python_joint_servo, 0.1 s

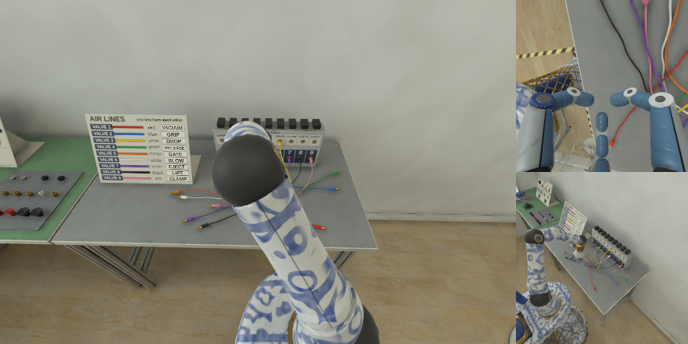R joints -55 36 -47 107 36 65 29, 422 168 968, -22 8 -97, 76 -61 -22, 27, tips 0 -21 132, 18 11 133, -19 11 132. Torso joints 572. Base. Head 0 48. Camera 19 151 1595, 67 0 -74, 0 -100 0
arm.servo_j([-0.966, 0.626, -0.815, 1.870, 0.631, 1.131, 0.508])
arm.gripper.move(0.027)
arm.move_thumb(0.000, -0.021, 0.132)
arm.move_index(0.018, 0.011, 0.133)
arm.move_middle(-0.019, 0.011, 0.132)
torso.move(0.572)
base.move(0.000, 0.000, 0.000)
head.move(0.000, 0.836)

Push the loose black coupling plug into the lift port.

arm.servo_j([-0.905, 0.593, -0.723, 1.874, 0.673, 1.103, 0.251])
arm.move_middle(-0.018, 0.010, 0.132)
